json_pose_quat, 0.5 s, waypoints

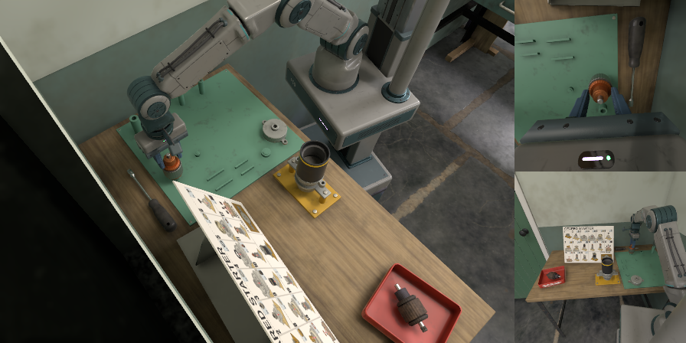R 659 141 97, 0 0 -100, 97 22 0, 41. Camera 701 711 910, -24 -46 -86, -90 44 1
{"arm": {"position": [0.659, 0.141, 0.097], "rotation": [0.001, -0.623, -0.782, 0.000], "gripper": 0.041}}

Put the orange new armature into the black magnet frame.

{"arm": {"position": [0.659, 0.141, 0.117], "gripper": 0.001}}
